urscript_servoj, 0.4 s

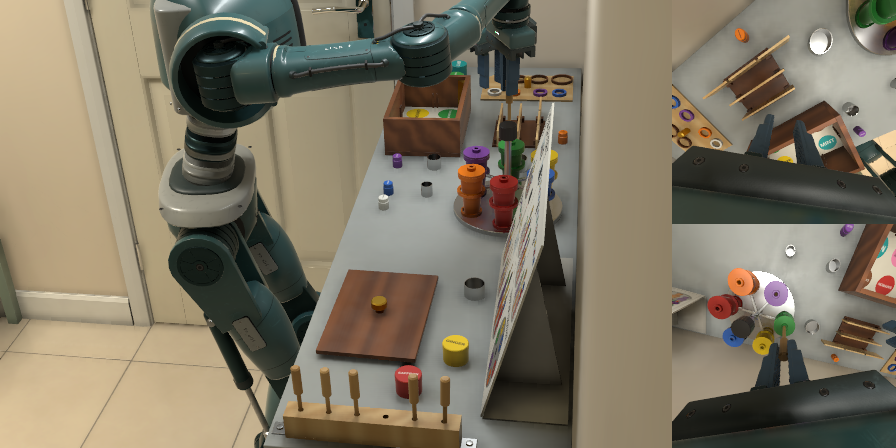R joints 94 9 -86 68 -88 96 43, 526 -8 220, 0 0 -100, -29 96 1, 12. L joints 90 39 -94 86 -89 87 -9, 520 206 141, 0 0 -100, -83 -55 0, 29. Torso joints 454. Base. Camera 284 -1763 1009, -5 86 -52, 100 1 -8
servoj([1.6474, 0.1497, -1.4947, 1.1827, -1.5276, 1.6793, 0.7447]) # right
rq_move(228) # right
servoj([1.5751, 0.6885, -1.6391, 1.5081, -1.5620, 1.5101, -0.1647]) # left
rq_move(189) # left
set_torso([0.454])
set_base([0.000, 0.000, 0.0000])

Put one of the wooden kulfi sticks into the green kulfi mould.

servoj([1.6243, 0.1426, -1.5081, 1.1635, -1.5442, 1.6553, 0.7306]) # right
rq_move(255) # right
set_base([0.000, 0.000, -0.0005])
